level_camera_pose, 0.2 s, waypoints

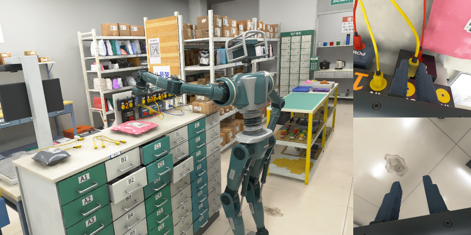R 695 931 2027, 1 100 0, -97 1 -25, 34. L -283 322 1756, -26 95 20, -60 1 -80, 13. Base. Camera 1515, -1 24 97, 100 6 0
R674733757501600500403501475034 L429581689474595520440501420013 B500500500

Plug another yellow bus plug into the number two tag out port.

L428581690473594520441500419000
